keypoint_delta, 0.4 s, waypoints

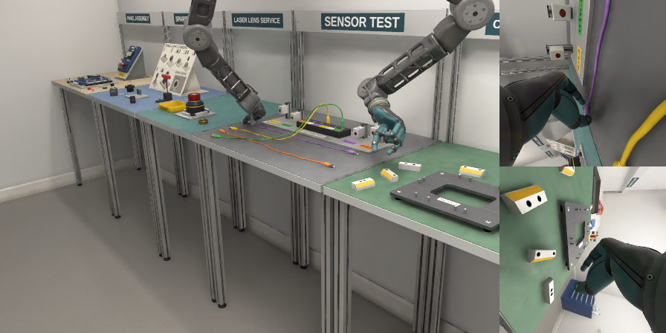R 353 442 1318, -50 59 -63, 78 0 -62, 15, tips 15 26 124, 15 68 125, 7 43 74, -10 40 66. L -31 523 2043, -47 59 65, -81 0 -59, 15, tips 15 -26 124, 15 -68 126, 6 -44 75, -10 -40 66. Base. Camera 539, -2 34 94, 100 6 0

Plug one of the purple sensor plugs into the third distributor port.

R500500500t500499499i500500500m500500500r500500500 L501508501503500501495500495t500495500i500506500m500500500r500500499 B500500500
